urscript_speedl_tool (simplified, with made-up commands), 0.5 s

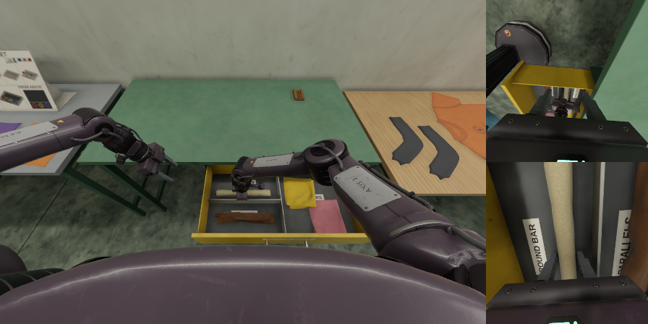R -5 788 334, 0 99 16, 0 16 -99, 39. L -281 555 324, 42 91 0, 0 0 100, 59. Base. Head 0 56. Camera 1496, 0 83 55, 100 0 0

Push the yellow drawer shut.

right: speedl(in_tool([-0.001, -0.002, -0.014, 0.00, 0.00, 0.00]), a=5)
right: rq_move(156)
left: speedl(in_tool([0.000, 0.000, 0.000, 0.00, 0.00, 0.00]), a=5)
left: rq_move(117)
set_base([0.000, 0.000, 0.000])
set_head([0.00, 0.00])
